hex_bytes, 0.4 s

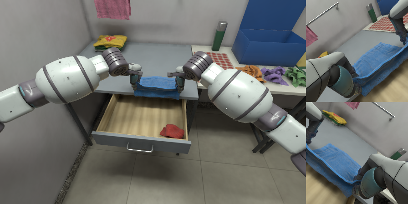R 140 501 612, 0 100 9, -2 -9 100, 0, tips 21 45 154, 32 62 155, 6 60 154. L -92 501 637, 2 100 9, -26 9 -96, 0, tips 20 -43 154, 29 -60 154, 6 -60 154. Base. Head 7 45. Camera 1355, 0 70 71, 100 0 0

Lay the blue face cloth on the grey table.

7E98AB8D19778037FEFFF8008008008008008008008008007E37648CF69B803800FFF800800800800800800800800800800800800800800
